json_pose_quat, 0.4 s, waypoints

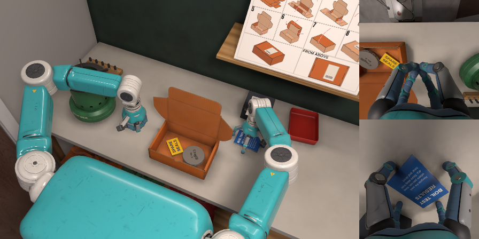R 606 -228 871, 0 0 -100, 6 100 0, 118, tips 0 -66 123, 65 0 123, 0 66 123, -66 0 123. L 392 173 1010, 1 0 -100, -68 73 0, 5, tips 0 9 122, 6 0 122, 0 -9 122, -6 0 122. Base. Camera -163 -227 1945, 56 23 -80, 39 -92 1
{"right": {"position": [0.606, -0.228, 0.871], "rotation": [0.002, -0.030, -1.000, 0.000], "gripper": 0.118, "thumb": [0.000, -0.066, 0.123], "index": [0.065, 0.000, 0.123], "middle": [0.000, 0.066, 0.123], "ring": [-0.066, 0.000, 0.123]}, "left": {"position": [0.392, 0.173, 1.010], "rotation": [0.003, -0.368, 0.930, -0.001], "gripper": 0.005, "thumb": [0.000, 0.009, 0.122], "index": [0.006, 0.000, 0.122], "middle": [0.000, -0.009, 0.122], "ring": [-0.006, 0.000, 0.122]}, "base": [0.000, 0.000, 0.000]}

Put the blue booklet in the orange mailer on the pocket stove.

{"right": {"position": [0.605, -0.228, 0.867], "rotation": [0.008, -0.030, -1.000, 0.000], "gripper": 0.104, "thumb": [0.000, -0.063, 0.123], "index": [0.053, 0.000, 0.123], "middle": [0.000, 0.055, 0.122], "ring": [-0.054, 0.000, 0.123]}, "left": {"position": [0.393, 0.173, 1.010], "gripper": 0.000, "thumb": [0.000, 0.008, 0.122], "index": [0.004, 0.000, 0.121], "middle": [0.000, -0.006, 0.121], "ring": [-0.004, 0.000, 0.121]}}
